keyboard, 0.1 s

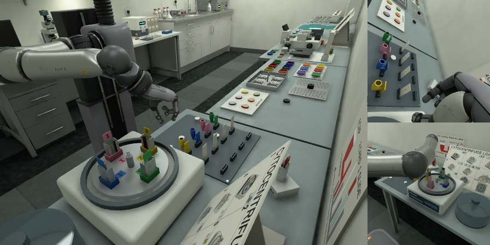R -60 292 499, 4 100 2, 97 -5 24, 10, tips 12 23 104, 13 55 105, 5 36 61, -8 34 55. Base. Camera 489, -3 52 85, 100 5 0

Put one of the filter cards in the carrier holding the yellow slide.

> d14 f9 w4 e8 middle 0 0 1
